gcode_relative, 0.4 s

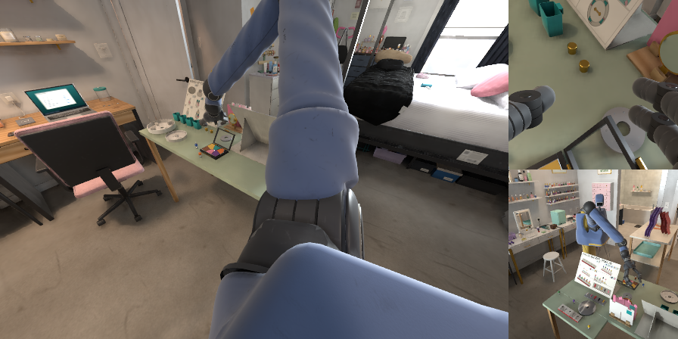R 723 -891 935, 51 -58 -63, -71 -70 8, 75, tips 0 -50 176, 15 48 178, -15 48 178. Base. Head -66 39. Camera 89 -87 1376, 32 -70 -64, -91 -41 0

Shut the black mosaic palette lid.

G91 G1 X-8.7 Y-6.5 Z-12.7 A0.5 B4.3 C-0.9 S75.2
